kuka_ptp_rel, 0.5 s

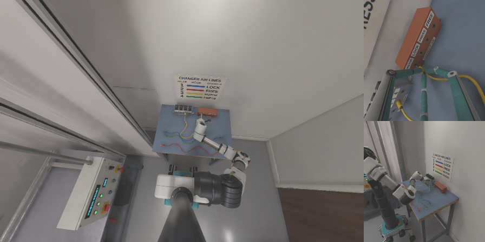R joints 32 35 -69 106 0 -74 -103, 630 -130 49, 68 -6 -73, -72 8 -68, 8, tips 0 -14 200, 8 4 200, -8 4 200. Torso joints 505. Base. Camera 38 -1 1149, 44 5 -89, 9 -100 0

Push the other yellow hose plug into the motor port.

PTP_REL {A1 0.58, A2 -0.64, A3 -0.15, A4 -1.53, A5 -0.29, A6 0.63, A7 -0.17}
GRIP(0.0)
